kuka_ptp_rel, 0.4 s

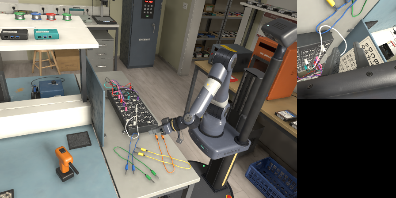R joints -25 27 111 -79 49 -39, 504 25 147, 61 -54 -58, 75 63 21, 29. Torso joints 471. Base. Camera 997 852 924, -40 -75 -52, -91 41 12

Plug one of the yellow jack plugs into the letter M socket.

PTP_REL {A1 -2.03, A2 12.63, A3 -0.42, A4 -9.38, A5 0.73, A6 5.05}
